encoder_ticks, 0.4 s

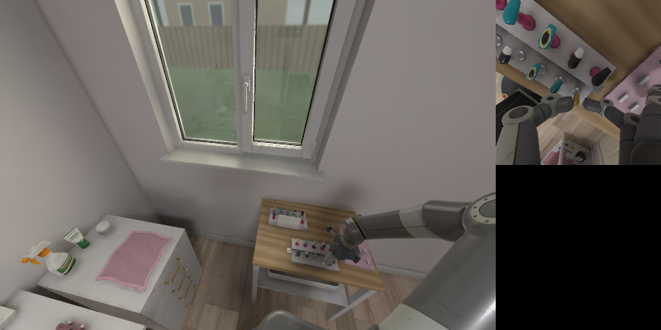R joints 39 41 32 124 -59 32 73, 484 -82 51, 1 -1 -100, 67 -74 2, 14, tips 0 -20 158, 30 123 159, 0 18 160, -30 123 159. Torso joints 769. Base. Camera 21 187 891, 74 28 -62, 35 -94 0
2490,2516,2409,3464,1376,2408,2878,14,0,-20,158,30,123,159,0,18,160,-30,123,159,769,0,0,2048

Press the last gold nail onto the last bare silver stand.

2492,2515,2408,3467,1375,2406,2879,14,0,-19,158,30,125,157,0,18,160,-30,125,157,769,0,0,2048
